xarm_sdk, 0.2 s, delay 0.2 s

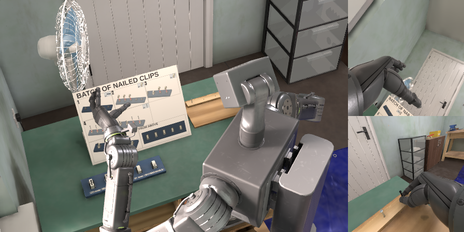R 378 -671 39, 72 -12 -69, -16 -99 0, 0, tips 13 31 105, 14 44 106, 6 37 61, -8 34 54, -18 33 49. L 483 35 525, 28 -96 -5, -89 -24 -38, 81, tips 13 10 103, 18 -89 104, 3 -89 105, -11 -90 102, -24 -88 86. Base. Camera -256 835 1550, 38 -58 -72, -86 -51 -4
right.set_servo_cartesian([378.0, -670.6, 39.2, 179.8, -46.7, -9.3])
right.set_gripper_position(0)
right.move_thumb(12.6, 30.8, 104.6)
right.move_index(13.8, 44.1, 105.8)
right.move_middle(5.5, 36.7, 61.2)
right.move_ring(-7.9, 33.7, 54.1)
right.move_little(-17.8, 33.0, 48.8)
left.set_servo_cartesian([482.5, 35.1, 525.4, -97.5, -67.4, -156.9])
left.set_gripper_position(850)
left.move_thumb(12.6, 10.3, 103.3)
left.move_index(17.8, -89.0, 104.3)
left.move_middle(3.3, -89.5, 105.3)
left.move_ring(-10.6, -90.1, 102.1)
left.move_little(-23.6, -87.9, 85.7)
base.move(0.0, 0.0, 0.0)

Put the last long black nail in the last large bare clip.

right.set_servo_cartesian([381.1, -648.0, 88.5, 180.1, -47.0, -6.4])
right.move_thumb(12.8, 31.7, 104.4)
right.move_index(13.9, 41.7, 104.7)
right.move_middle(5.4, 36.6, 61.5)
right.move_ring(-8.1, 34.0, 54.2)
right.move_little(-17.7, 33.0, 48.7)
left.set_servo_cartesian([482.4, 35.3, 525.5, -97.4, -67.3, -157.1])
